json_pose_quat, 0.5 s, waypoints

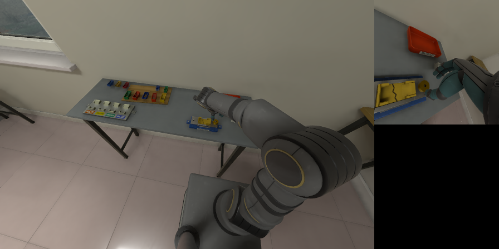R 440 97 85, 0 0 -100, 69 -73 0, 39, tips 13 14 104, 20 66 105, 5 65 105. Base. Camera 11 173 576, 58 11 -81, 19 -98 0
{"arm": {"position": [0.440, 0.097, 0.085], "rotation": [0.001, 0.930, 0.369, 0.001], "gripper": 0.039, "thumb": [0.013, 0.014, 0.104], "index": [0.020, 0.066, 0.105], "middle": [0.005, 0.065, 0.105]}, "base": [0.000, 0.000, 0.000]}

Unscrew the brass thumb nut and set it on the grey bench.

{"arm": {"position": [0.441, 0.097, 0.049], "thumb": [0.013, 0.013, 0.104], "index": [0.020, 0.065, 0.105]}, "base": [0.000, 0.000, 0.001]}
